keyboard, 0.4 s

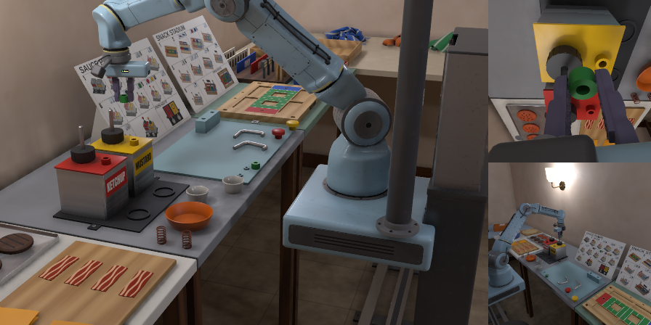R -312 461 1568, 0 100 -1, 99 0 -10, 22. Base. Camera 688, 0 38 93, 100 1 0

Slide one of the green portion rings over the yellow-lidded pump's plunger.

> a25 r3 s31 q1 x22
